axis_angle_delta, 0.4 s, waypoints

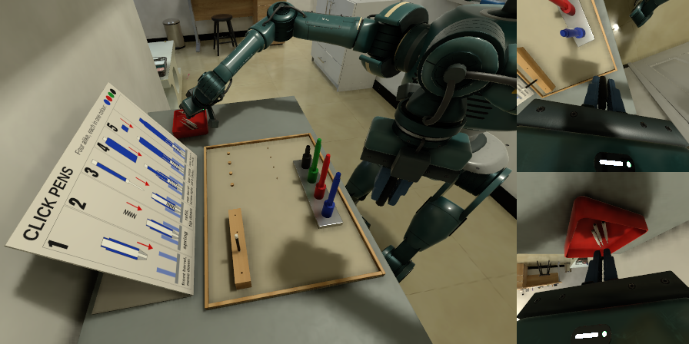R 575 -537 61, 22 -68 -70, 95 30 1, 5. L 446 106 199, 0 0 -100, -54 84 0, 15. Base. Camera 737 210 503, -34 -61 -72, -85 52 -3

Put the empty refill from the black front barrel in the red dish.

right position: 0.0 0.0 -3.0; rotation: 0.40 0.74 0.53 0.8; gripper: 0.6
left position: 0.0 -0.1 0.0; rotation: -0.82 0.02 0.57 0.5; gripper: 0.8
